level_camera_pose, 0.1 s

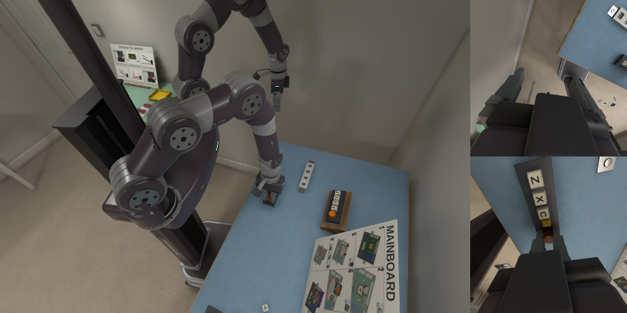R 34 769 458, -3 100 -7, 90 0 -44, 20. L 110 599 840, 0 100 0, -19 0 -98, 94. Base. Camera 805, -10 74 66, 99 13 0
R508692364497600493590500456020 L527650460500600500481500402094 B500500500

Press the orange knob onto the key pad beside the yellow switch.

R508692364497600493590500456000
